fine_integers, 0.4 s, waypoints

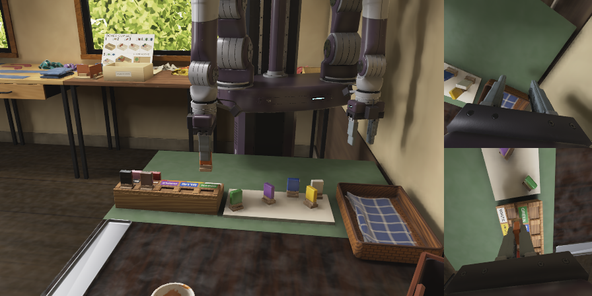R 289 -323 144, 1 1 -100, 95 -32 1, 12. L 276 160 146, 0 0 -100, 5 100 0, 50. Base. Camera 1214 -479 525, -91 20 -36, 21 98 0
28868,-32298,14433,-25489,-18362,-194,1219,27614,16018,14620,-778,-31365,-12,5004,0,0,0

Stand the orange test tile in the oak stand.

24229,-39473,13433,-25236,-18831,-89,866,27613,16044,14617,-867,-31400,-14,5004,17,-1,0
